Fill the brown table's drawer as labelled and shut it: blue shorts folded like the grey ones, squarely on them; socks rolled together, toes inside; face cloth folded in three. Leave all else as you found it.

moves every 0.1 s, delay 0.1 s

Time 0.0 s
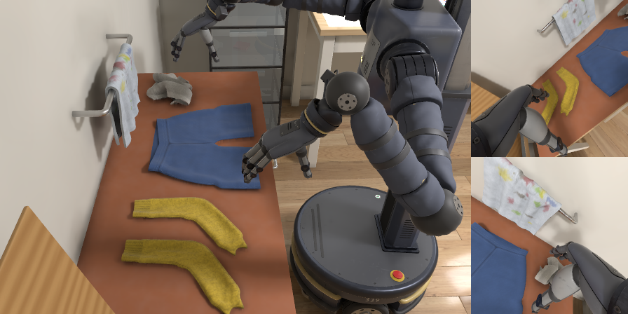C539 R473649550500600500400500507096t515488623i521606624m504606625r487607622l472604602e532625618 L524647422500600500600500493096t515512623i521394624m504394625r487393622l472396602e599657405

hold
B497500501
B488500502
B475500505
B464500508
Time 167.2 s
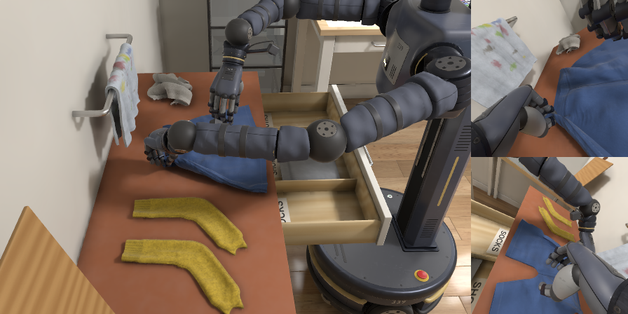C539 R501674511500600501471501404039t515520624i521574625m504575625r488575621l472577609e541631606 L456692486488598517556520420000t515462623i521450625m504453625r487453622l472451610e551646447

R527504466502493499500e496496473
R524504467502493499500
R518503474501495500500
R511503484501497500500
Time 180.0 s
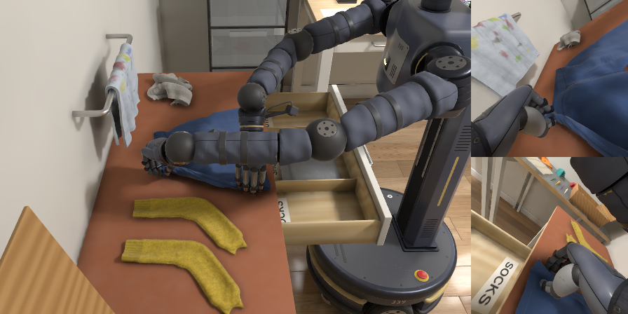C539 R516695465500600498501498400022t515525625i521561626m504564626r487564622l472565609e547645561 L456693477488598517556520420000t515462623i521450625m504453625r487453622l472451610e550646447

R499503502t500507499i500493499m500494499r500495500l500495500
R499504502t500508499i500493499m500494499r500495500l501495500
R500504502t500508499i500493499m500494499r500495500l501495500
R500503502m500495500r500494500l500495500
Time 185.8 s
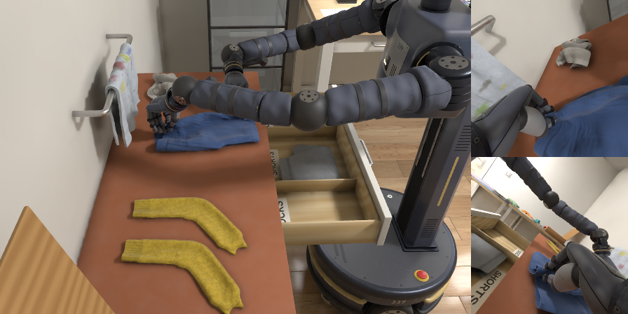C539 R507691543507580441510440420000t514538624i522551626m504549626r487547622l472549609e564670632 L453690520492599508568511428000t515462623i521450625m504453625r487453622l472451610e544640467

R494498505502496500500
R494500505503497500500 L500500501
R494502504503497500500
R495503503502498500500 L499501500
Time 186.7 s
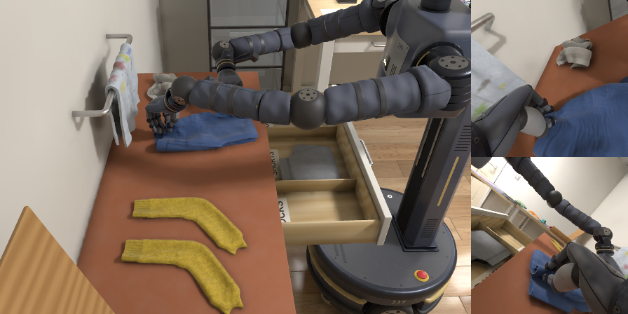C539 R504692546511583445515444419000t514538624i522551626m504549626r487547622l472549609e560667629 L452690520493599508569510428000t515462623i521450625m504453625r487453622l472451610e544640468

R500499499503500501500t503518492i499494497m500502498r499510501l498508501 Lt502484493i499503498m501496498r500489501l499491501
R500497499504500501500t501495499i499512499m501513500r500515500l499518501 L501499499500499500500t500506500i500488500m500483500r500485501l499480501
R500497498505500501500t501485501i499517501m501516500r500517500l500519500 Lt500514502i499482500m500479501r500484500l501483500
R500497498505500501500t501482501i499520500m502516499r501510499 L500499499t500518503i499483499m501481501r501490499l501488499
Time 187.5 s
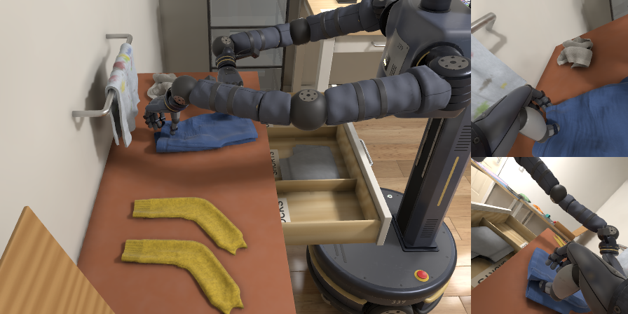C539 R504691545508588453517453413033t515523624i521571625m504570625r487568621l472571609e558664629 L452689520493599508569510429032t515477625i521430625m504430625r487432622l473430610e544640467

Rt500501500 Li500501500l500499500
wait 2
R501500500502500500500 L501499501
R500500501504500501500 L501499502500500501500
R500500502507500501500 L501499504500499501500
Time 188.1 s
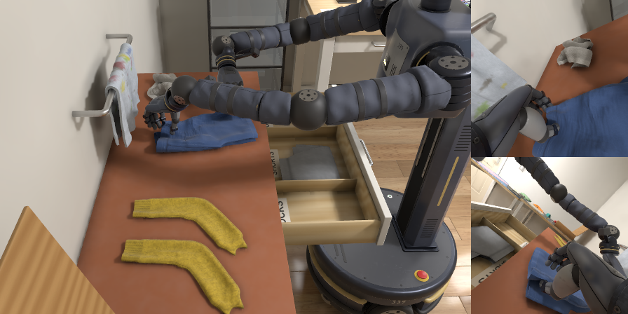C539 R504691545508589455517454413030t515524624i521569625m504570625r487570622l472571609e558664630 L453689520493599508569510429031t515476624i521430625m504430626r487431622l472428609e544640467

R500501504510500501500 L501500505501498501500
R499500506512500502500 L501499507501498501500
R499500507513500502500e494483503 L502499507501498501500
R499500509512500502500 L502499509501498502500
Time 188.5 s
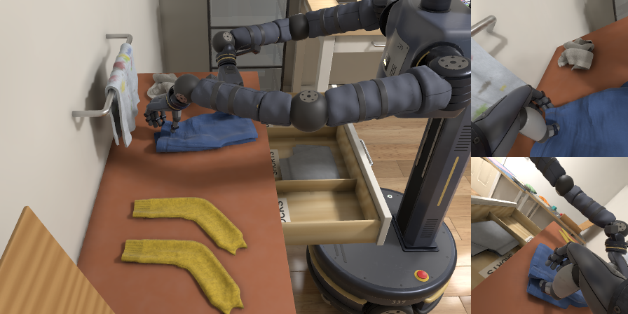C539 R503691548506594467517467407030t515524624i521569625m504570625r487570622l472571609e556660630 L453689522491599508571512430031t515476624i521430625m504430626r487431622l472428609e544640466

R499500511510500502500 L502499508501497502500
R498500515509500501500 L502499510502496502500
R497500519507501501500 L503498511502496502500e500495496
R497500522506502501500 L504498512502496502500
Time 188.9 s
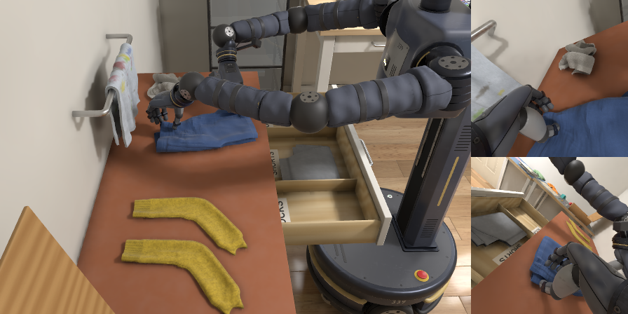C539 R503692553504598483518483403030t515524624i521569625m504570625r487570622l472571609e555654632 L453689526488599510573516434031t515476624i521430625m504430626r487431622l472428609e544640465

R497500522506502501500 L504497511502496502500
R497500518507502501500 L504498508502496502500
R497499513506502501500 L503497504501496502500
R497496508504505501500 L504494501
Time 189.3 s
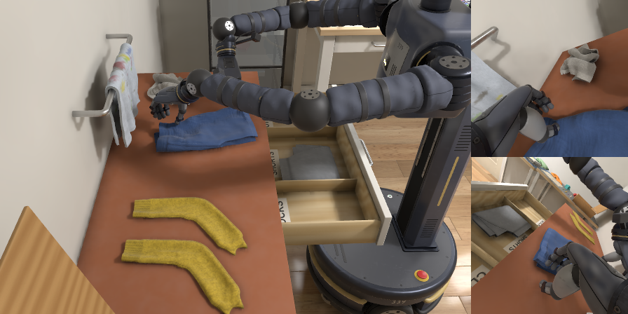C539 R501692563502600492515492401030t515524624i521569625m504570625r487570622l472571609e556651635 L455688531484598512577520439031t515476624i521430625m504430626r487431622l472428609e544638463

R498492506503507500500 L504490500500499499500
R498487505502509500500 L506485499
R498482503502509500500 L506482498499500499500
R499479502502508500500e500485506 L507479495499501499500
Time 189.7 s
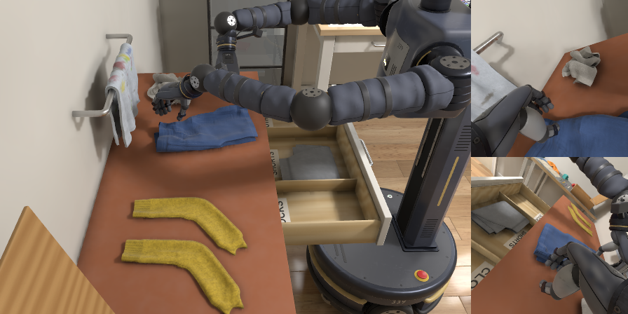C539 R500689566501600497506497400030t515524624i521569625m504570625r487570622l472571609e557649638 L457684531484598512578520441031t515476624i521430625m504430626r487431622l472428609e544635460

R499478501502508500500 L507478494
R499483501501506500500 L505482495499500499500
R499489500501504500500 L503488497
R500495500 L502495499e500494498
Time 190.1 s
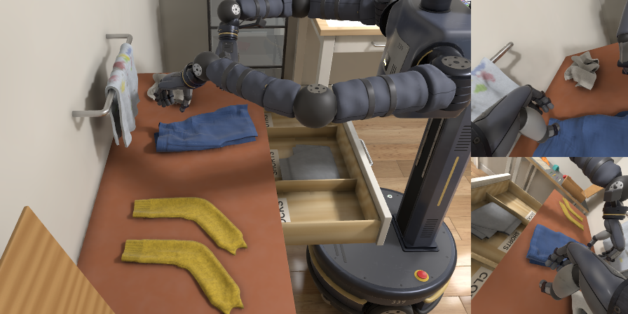C539 R499680566500600500494500400030t515524624i521569625m504570625r487570622l472571609e557643640 L459675529485598510578518440031t515476624i521430625m504430626r487431622l472428609e545630457

Le500497499
R500500500
hold
L499500500t500504500i500496500m500496500r500495500l500496500
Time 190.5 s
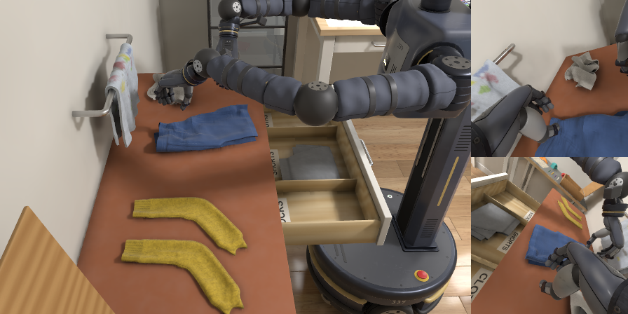C539 R499679566500600500493500400030t515524624i521569625m504570625r487570622l472571609e557643640 L460674529486598510578517440031t515476624i521430625m504430626r487431622l472428609e545629456

R500499501 L498501499500498499500t500512500i500488500m500489500r500488500l501491500
R500498503 L498502498500495499500
R500497505 L496503496500491498500t500508500l500493500
R500496507 L493505495499488497500l500495500
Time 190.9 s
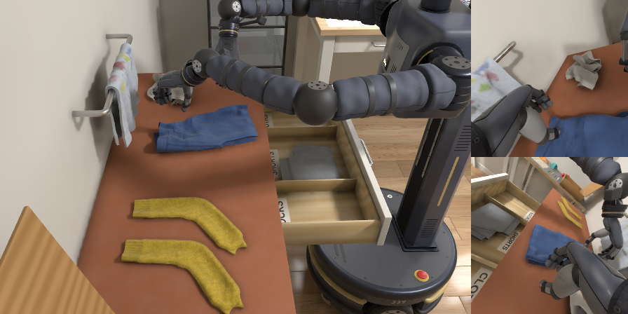C539 R499679567500600500493500400030t515524624i521569625m504570625r487570622l472571609e557643640 L459674528486599509580517443049t515485624i521421626m504421626r487421622l473421609e545629457

R500496508 L492506494499486496500
R500496508 L491506493499486496500
R500496507 L491507493499486496500e497493514
R500495508 L491507492499485496500e497493515
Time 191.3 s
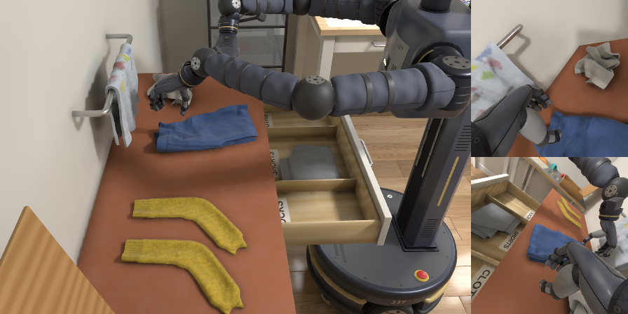C539 R499677570500600500493500400030t515524624i521569625m504570625r487570622l472571609e558642642 L456677525490599506591511460054t515488624i521419625m504419626r487419622l473416609e544628461

R500495508 L492506493498485497500e498499514
R500496508 L492506493498485497500e498503515
R500496508 L491506493499485496500e498502519
R500496508 L491507493499485496500e498501522
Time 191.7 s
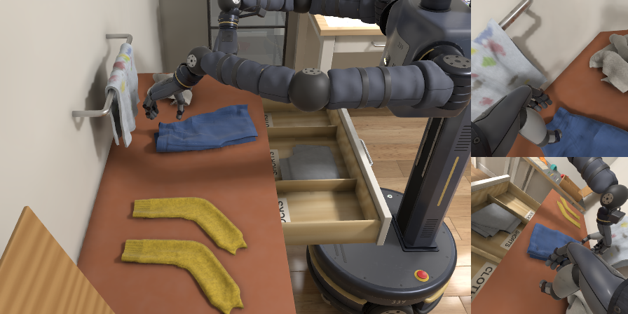C539 R499675574500600500493500400030t515524624i521569625m504570625r487570622l472571609e559641643 L452680522495600503598505481054t515488624i521419625m504419626r487419622l473416609e543627467

R500495508499500501500 L492506494499486496500
R500495507 L492505494499487497500
R501497505500500500500 L494505495499490498500
R500499503 L497503497499494499500
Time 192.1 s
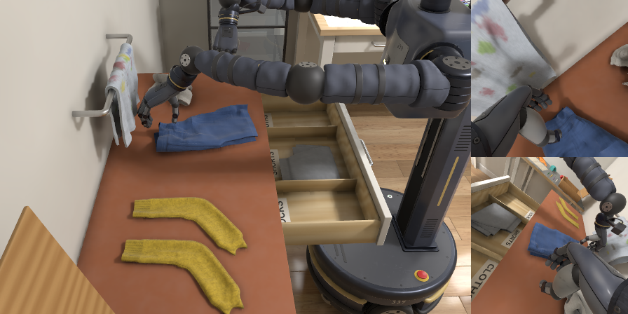C539 R499673577499600499493499400030t515524624i521569625m504570625r487570622l472571609e561641645 L449683519501600501600499502054t515488624i521419625m504419626r487419622l473416609e542628477

L499501498499497499500
hold
R501499500
hold
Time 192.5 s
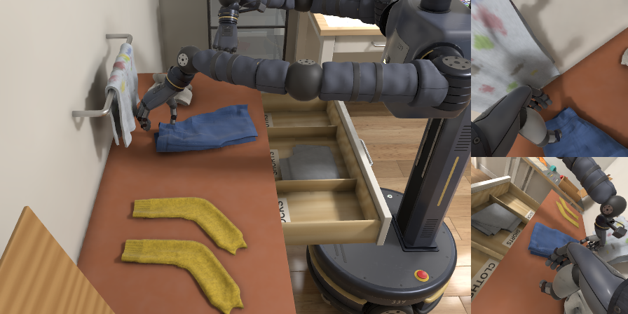C539 R499673578500600500493500400030t515524624i521569625m504570625r487570622l472571609e561640645 L448683518502600500600498509054t515488624i521419625m504419626r487419622l473416609e542629481

hold
hold
L499505499
L498510499500500499500
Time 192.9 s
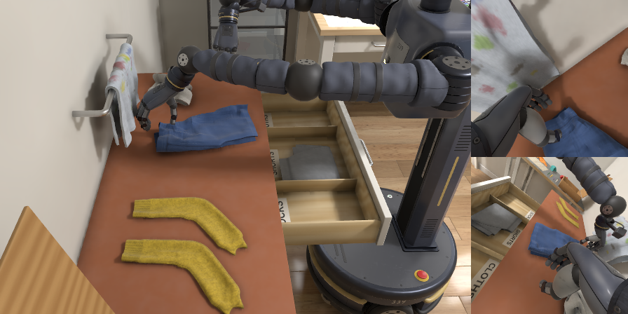C539 R499672578500600500493500400030t515524624i521569625m504570625r487570622l472571609e561640645 L448684518502600500600498508054t515488624i521419625m504419626r487419622l473416609e542629481

L498512499
L498511500500500499500
L498511500500500499500
L498511500
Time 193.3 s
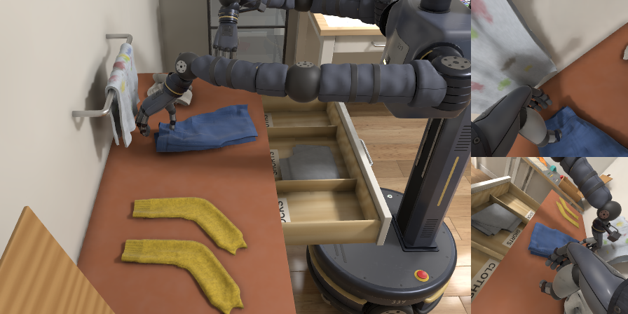C539 R499673578500600500493500400030t515524624i521569625m504570625r487570622l472571609e561640645 L447689518504600500600496509054t515488624i521419625m504419626r487419622l473416609e542633485

L498511500500500499500
L498510499
L499507500500500499500
hold
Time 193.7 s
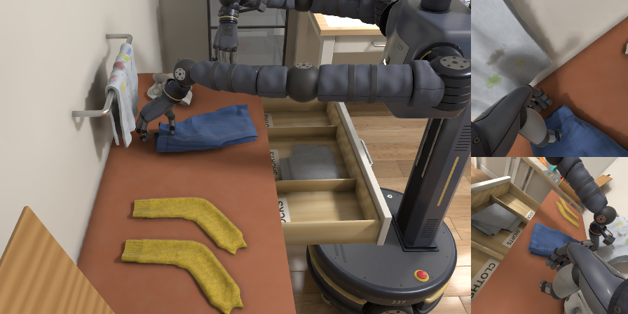C539 R499673578500600500493500400030t515524624i521569625m504570625r487570622l472571609e561640645 L446693517505600500599495509054t515488624i521419625m504419626r487419622l473416609e543635490

hold
hold
L500500499
L500501499
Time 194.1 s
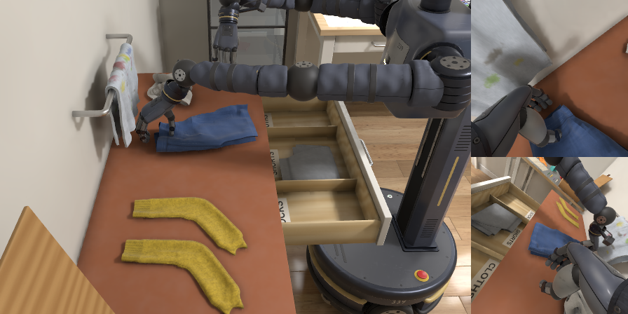C539 R499673578500600500493500400030t515524624i521569625m504570625r487570622l472571609e561640645 L446694517506600500599494509054t515488624i521419625m504419626r487419622l473416609e543636492

L500503500
L501504500
L501504500
L500504499
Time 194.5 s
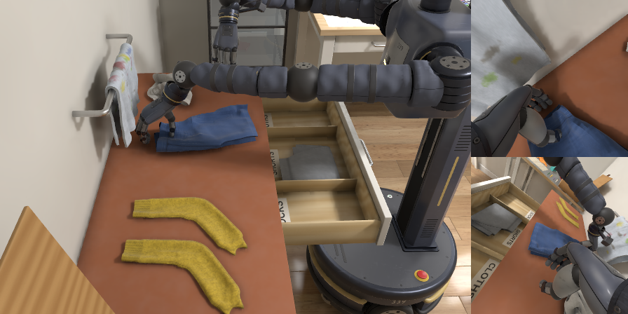C539 R499673578500600500493500400030t515524624i521569625m504570625r487570622l472571609e561640645 L446695517506600500599494509054t515488624i521419625m504419626r487419622l473416609e543636492

L500504500
L501504501
Lm499499500
hold
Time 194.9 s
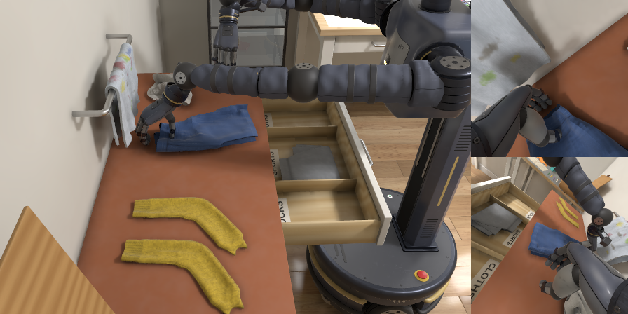C539 R499672578500600500493500400030t515524624i521569625m504570625r487570622l472571609e561640645 L446695517505600500599495509054t515488624i521419625m504419625r487419622l473416609e543637492

R499501500 Li501500500
Lm500499500
hold
Lt500495500i500504500m500504500r500504500l500504500
Li500505500m500505500r500505500
Lt500495500r500505500l500504500
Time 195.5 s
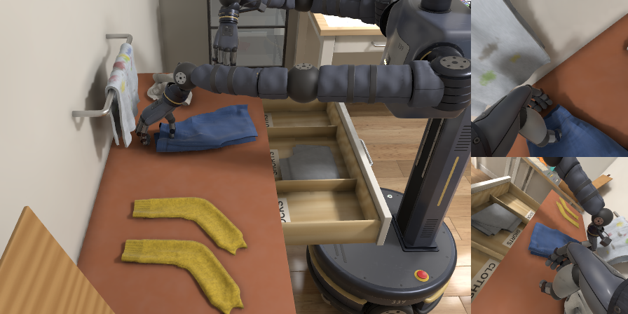C539 R499673578500600500493500400030t515524624i521569625m504570625r487570622l472571609e561640645 L446696517505600500599495509052t515487624i521419625m504421625r487420622l473418609e543637492

Lt500495500i500505500m500505500r500505500l500504500
Li500505500m500505500r500505500l500504500
Li500505500m500505500r500505500l500504500
Lt500495500i500505500m500505500r500506500l500504500
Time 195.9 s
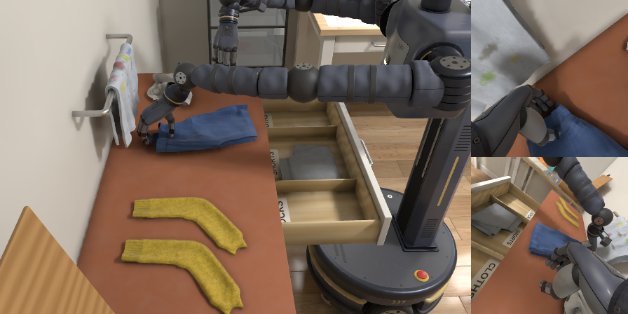C539 R499673578500600500493500400030t515524624i521569625m504570625r487570622l472571609e561640645 L446696517505600500599495509043t515484625i521424625m504428625r487428622l473423609e543637492

Lt500495500i500505500m500505500r500506500l500504500
Lt500495500i500505500m500505500r500506500l500504500
Lt500494500i500505500m500505500r500506500l500505500
Lt500494500i500505500m500505500r500506500l500505500
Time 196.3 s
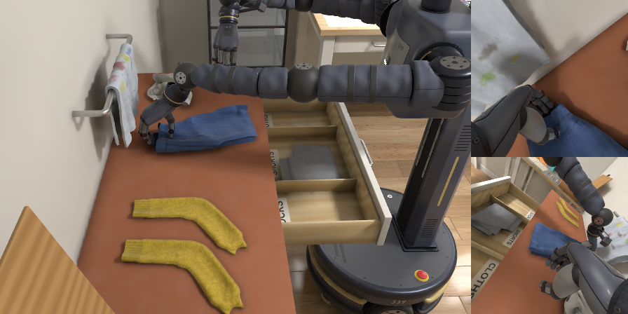C539 R499673578500600500493500400030t515524624i521569625m504570625r487570622l472571609e561640645 L447696517506600500599494509036t514482625i521429625m504434625r487435622l473428609e543637492

L500504499t501493500i500505500m500505500r500506500l500505500
Lt501492499i500505500m500505500r500506500l500505500
L499505499t501496499i500506500m500505500r500506500l500505500
Li500506500m500506500r500506500l500505500
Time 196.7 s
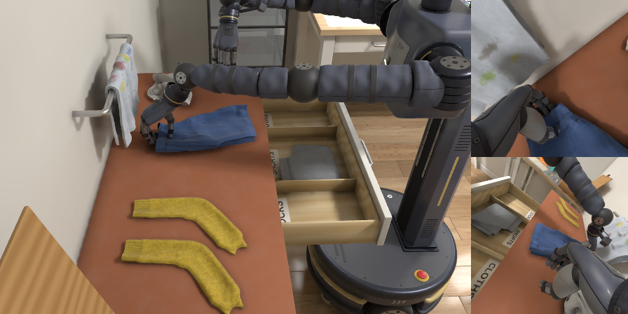C539 R499672578500600500493500400030t515524624i521569625m504570625r487570622l472571609e561640645 L447696517506600500599494509029t515480625i521434626m504438626r487441622l472434609e543637492

Li500506500m500506500r500506500l500505500
Li500507500m500506500r500506500l500505500
Lt500497500i500507499m500507499r500506500l500505500
Li500508499m500507499r500506499l500505500
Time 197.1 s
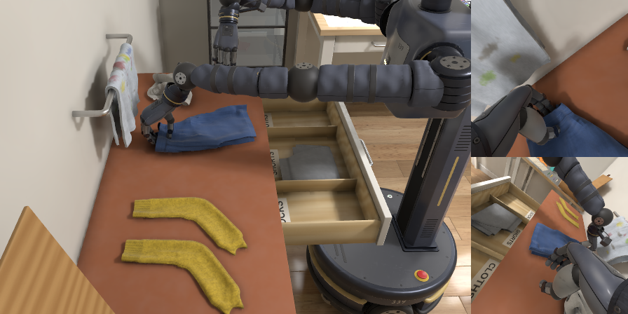C539 R499673578500600500493500400030t515524624i521569625m504570625r487570622l472571609e561640645 L446696517505600501599495509024t515480624i521439626m504444626r487448622l472440609e544637493

Li500507499m500507499l500506500
Li500506500m500506499l500506500
Li500506500m500505500l500506500
Li500506500l501505500
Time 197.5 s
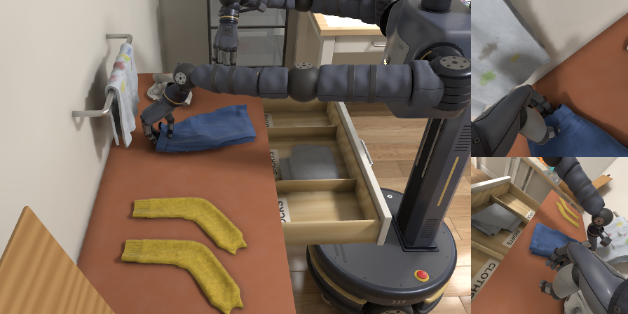C539 R499673578500600500493500400030t515524624i521569625m504570625r487570622l472571609e561640645 L446696517506600500599494509017t515480625i521446626m503451626r487453621l472447609e544637493

Li500506499
Lt501479496i499509496m501505497
Lt503463489i498516493m501509495
Lt505452480i497521489m502512493
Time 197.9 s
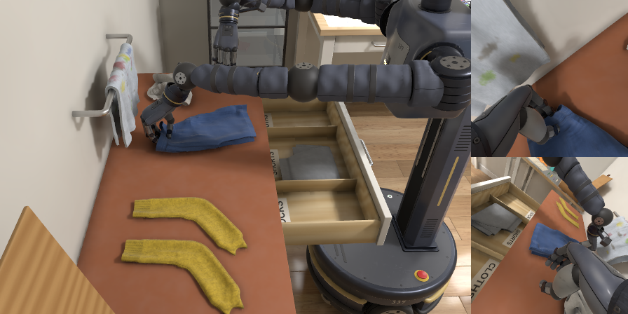C539 R499672578500600500493500400030t515524624i521569625m504570625r487570622l472571609e561640645 L447696517506600500599494509007t515476624i521454624m504453625r487453621l473451610e544637493

Li498519489m502511493
Lt506457480i497520489
Lt506457480
hold
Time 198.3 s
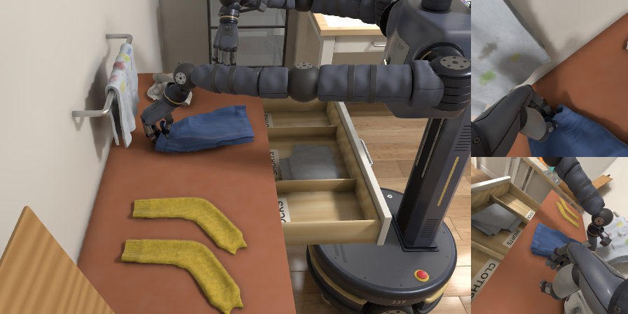C539 R499672578500600500493500400030t515524624i521569625m504570625r487570622l472571609e561640645 L447696517506600500599494509003t515470624i521452625m504453626r487453621l473451609e544637493

hold
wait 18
L500501501
L501496501
L504488501500501501500
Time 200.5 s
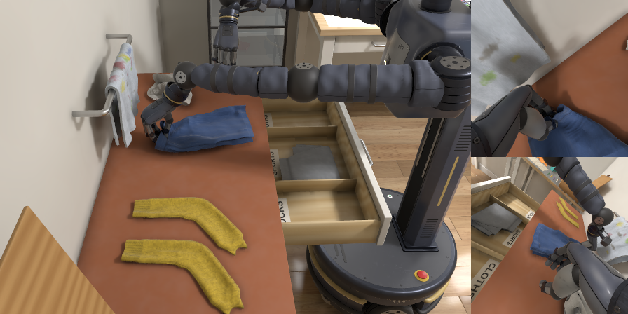C539 R499673578500600500493500400030t515524624i521569625m504570625r487570622l472571609e561640645 L447695518506600500599494508002t515469624i521452625m504452626r487453621l473451609e543636490

L507480500500501502500
L511476500500500503500t506459479
L514476501501500503500
L517477501500500504500
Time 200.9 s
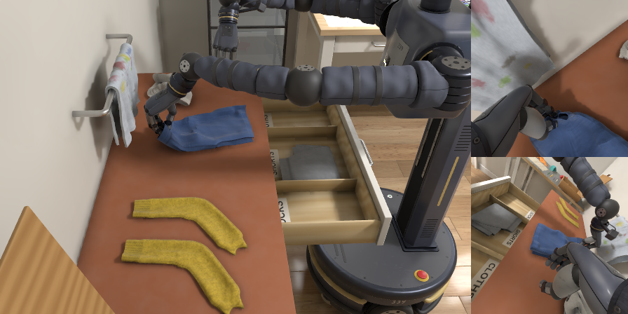C539 R499673578500600500493500400030t515524624i521569625m504570625r487570622l472571609e561640645 L450687518502600500600498508002t515469624i521452625m504452626r487453621l473451609e542631479

L519478501500500504500e503478471
L521480501500500504500e504480474
L523482501500500504500e505485475
L524486502500500504500e505486479
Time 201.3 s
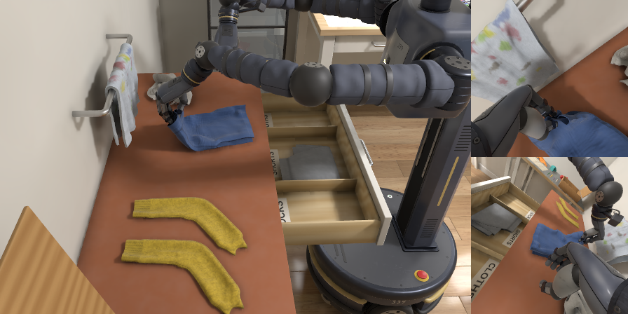C539 R499673578500600500493500400030t515524624i521569625m504570625r487570622l472571609e561640645 L458678518495600500600505508002t515468624i521452625m504452626r487453621l473451609e543623466

L524488502500501504500
L524490501499501504500
L525490501499500504500
L526491502500501504500
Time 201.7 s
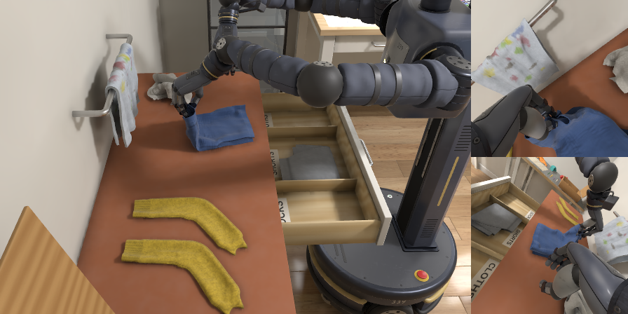C539 R499673578500600500493500400030t515524624i521569625m504570625r487570622l472571609e561640645 L468673519488599499599512508002t515468624i521451625m504452626r487453621l473451609e546617457

L527492502500501504500
L527494502500500504500
L526496502500500504500e505493490
L520498501e504493493
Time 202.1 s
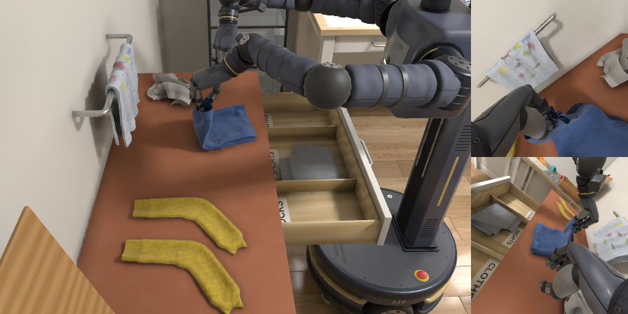C539 R499673578500600500493500400030t515524624i521569625m504570625r487570622l472571609e561640645 L480669520481598500598519507001t515468624i521451625m504452626r487453621l473451609e549615450

L513499500499501501500
L506500500
L501501500500500500500
L500500500
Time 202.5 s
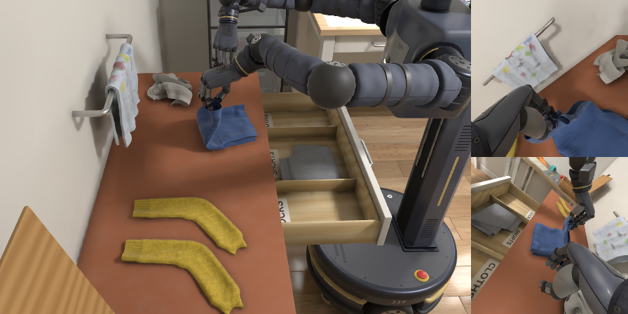C539 R499673578500600500493500400030t515524624i521569625m504570625r487570622l472571609e561640645 L485669520479598499598521506001t515468624i521451625m504452626r487453621l473451609e550613448

Li496524487
B499500500
B493500500
Li496524487 B481500500
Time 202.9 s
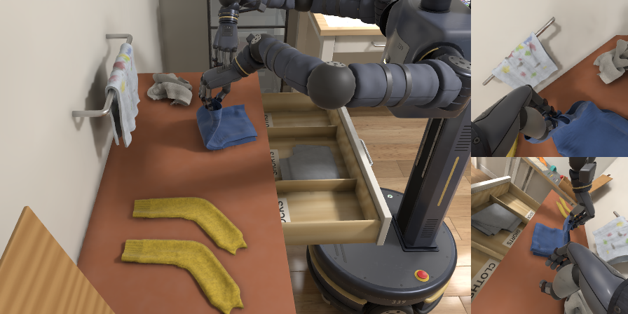C539 R499673578500600500493500400030t515524624i521569625m504570625r487570622l472571609e562640645 L485669520479598499598521506001t515468624i522451625m504452626r487453621l473451609e551613448

B466500500
B454500500
B446500500
B441500501
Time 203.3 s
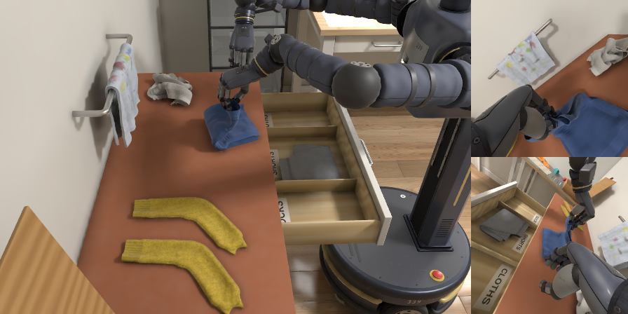C539 R515673578500600500493500400030t515524624i521569625m504570625r487570622l472571609e574640646 L501669521479598499598521506001t515468624i522451625m504452626r487453621l473451609e563613448

B439500501
B442500501
B447500500
B456500500
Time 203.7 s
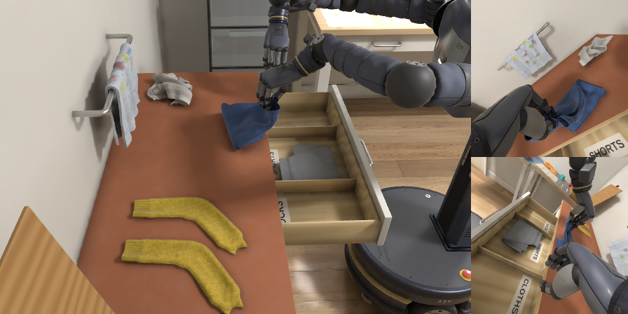C539 R544672579500600500493500400030t515524624i521569625m504570625r487570622l472571609e606640646 L530669521479598499598521506001t515468624i522451625m504452626r487453621l473451609e595613449

B467500500
B481500500
hold
hold
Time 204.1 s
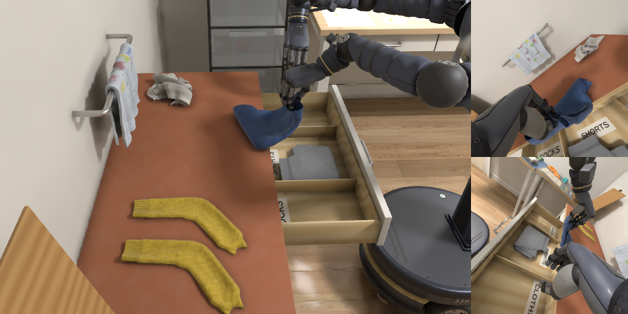C539 R554672579499600500493500400030t515524624i521569625m504570625r487570622l472571609e615640646 L540669521479598499598521506001t515468624i522451625m504452626r487453621l473451609e604613449

hold
hold
hold
L503502500500500501500
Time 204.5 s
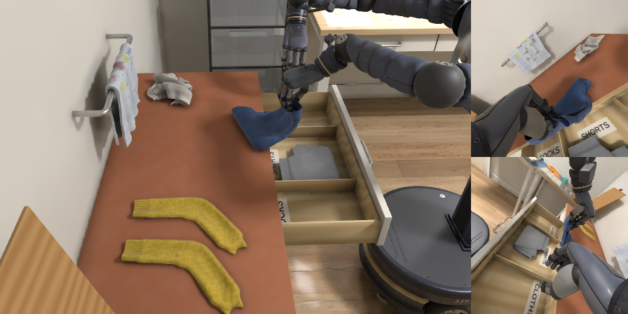C539 R553673579500600500493500400030t515524624i521569625m504570625r487570622l472571609e615640646 L539669521479598499598521506001t515468624i522451625m504452626r487453621l473451609e604613449

L505506500
L510510499500500502500
L515512499500501504500
L518514500500501505500
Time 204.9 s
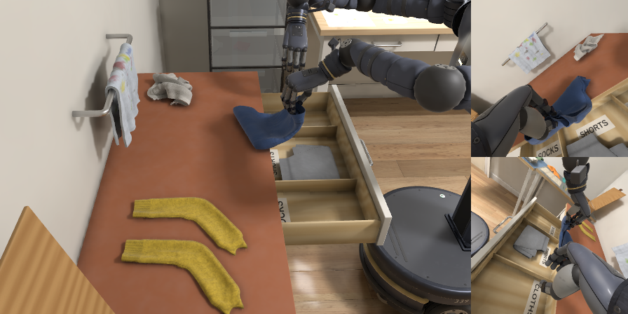C539 R553673579500600500493500400030t515524624i521569625m504570625r487570622l472571609e615640646 L542672521477597499597523506001t515468624i522451625m504452626r487453621l473451609e604614448

L518515500499501505500
L518514499499501504500
L519511499500501504500e501504496
L521510499500501504500e501503497
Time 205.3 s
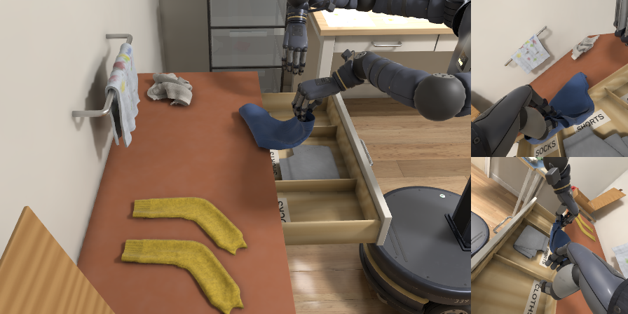C539 R553673579500600500493500400030t515524624i521569625m504570625r487570622l472571609e615640646 L549678521470595499595530504001t515468624i522451625m504452626r487453621l473451609e604618446

L521510499500501504500e500506499
L521510499500501504500e500507497
L521508498500501504500
L522508498499501503500
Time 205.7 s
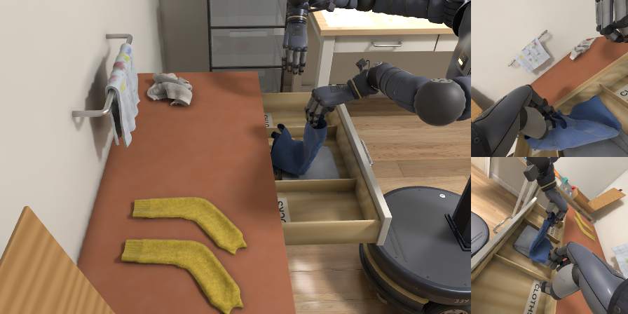C539 R553673579500600500493500400030t515524624i521569625m504570625r487570622l472571609e615640646 L560683520463593500593537503001t515468624i522451625m504452626r487453621l473451609e605621444

L520506498499501503500
L515504499500501502500
L510503499500501501500
hold
